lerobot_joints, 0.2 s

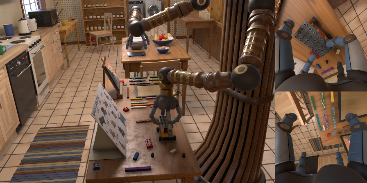R joints 29 66 79 95 -66 -102 -130, 259 -852 1075, 0 0 -100, 98 18 0, 195, tips 0 -110 179, 109 0 179, 0 109 179, -109 0 179. L joints 44 60 -112 110 54 -82 55, 522 93 861, 0 0 -100, -94 35 0, 55, tips 0 36 167, 117 0 177, 0 -38 169, -116 0 177. Torso joints 483. Base. Camera 1150 1199 1598, -36 -85 -39, -91 41 -4
{"right_j1.pos": 29.0, "right_j2.pos": 66.2, "right_j3.pos": 78.9, "right_j4.pos": 95.4, "right_j5.pos": -66.5, "right_j6.pos": -102.2, "right_j7.pos": -129.5, "right_grip.pos": 100, "right_thumb_x.pos": 0.0, "right_thumb_y.pos": -109.6, "right_thumb_z.pos": 178.9, "right_index_x.pos": 109.4, "right_index_y.pos": 0.0, "right_index_z.pos": 179.0, "right_middle_x.pos": 0.0, "right_middle_y.pos": 109.5, "right_middle_z.pos": 179.0, "right_ring_x.pos": -109.4, "right_ring_y.pos": 0.0, "right_ring_z.pos": 179.0, "left_j1.pos": 44.2, "left_j2.pos": 60.3, "left_j3.pos": -112.4, "left_j4.pos": 110.5, "left_j5.pos": 54.1, "left_j6.pos": -81.9, "left_j7.pos": 54.5, "left_grip.pos": 28, "left_thumb_x.pos": 0.0, "left_thumb_y.pos": 36.0, "left_thumb_z.pos": 166.6, "left_index_x.pos": 116.6, "left_index_y.pos": 0.0, "left_index_z.pos": 176.9, "left_middle_x.pos": -0.1, "left_middle_y.pos": -38.2, "left_middle_z.pos": 169.0, "left_ring_x.pos": -116.2, "left_ring_y.pos": 0.3, "left_ring_z.pos": 176.7, "t1.pos": 483.0, "forward.pos": 0.0, "left.pos": 0.0, "turn_left.pos": 0.0}

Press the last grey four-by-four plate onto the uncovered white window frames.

{"right_j1.pos": 28.9, "right_j2.pos": 66.2, "right_j3.pos": 78.9, "right_j4.pos": 95.3, "right_j5.pos": -66.5, "right_j6.pos": -102.2, "right_j7.pos": -129.4, "right_grip.pos": 100, "right_thumb_x.pos": 0.0, "right_thumb_y.pos": -109.6, "right_thumb_z.pos": 178.9, "right_index_x.pos": 109.4, "right_index_y.pos": 0.0, "right_index_z.pos": 179.0, "right_middle_x.pos": 0.0, "right_middle_y.pos": 109.4, "right_middle_z.pos": 179.0, "right_ring_x.pos": -109.4, "right_ring_y.pos": 0.0, "right_ring_z.pos": 179.0, "left_j1.pos": 44.2, "left_j2.pos": 60.2, "left_j3.pos": -112.4, "left_j4.pos": 110.3, "left_j5.pos": 54.2, "left_j6.pos": -81.8, "left_j7.pos": 54.4, "left_grip.pos": 34, "left_thumb_x.pos": 0.0, "left_thumb_y.pos": 43.0, "left_thumb_z.pos": 175.6, "left_index_x.pos": 133.6, "left_index_y.pos": 0.0, "left_index_z.pos": 166.9, "left_middle_x.pos": -0.1, "left_middle_y.pos": -43.7, "left_middle_z.pos": 176.5, "left_ring_x.pos": -136.2, "left_ring_y.pos": 0.3, "left_ring_z.pos": 164.7, "t1.pos": 482.7, "forward.pos": -0.1, "left.pos": -0.1, "turn_left.pos": 0.0}
